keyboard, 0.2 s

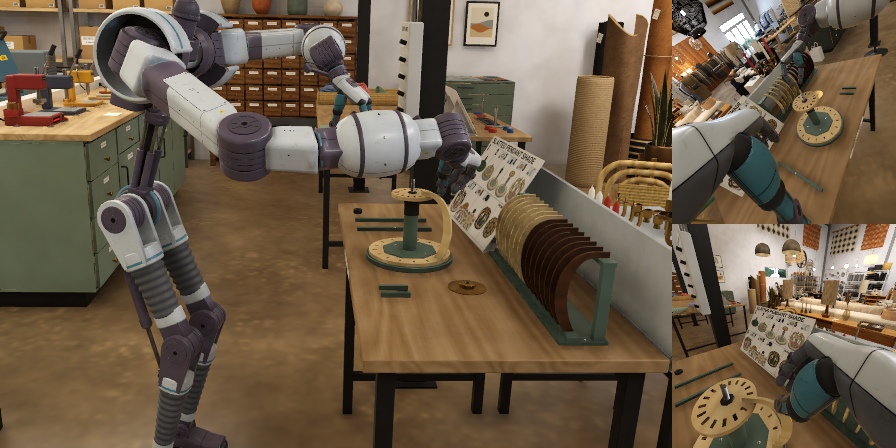R 291 393 1666, -20 84 51, 81 -15 57, 14, tips 21 41 154, 33 75 154, 9 75 155. L 56 316 2000, -1 100 1, -83 -1 55, 86, tips 21 14 152, 22 -130 153, 9 -54 93. Base. Camera 1437, 1 29 96, 100 -2 0

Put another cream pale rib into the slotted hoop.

R> d8 r16 w3 e12 L> x1
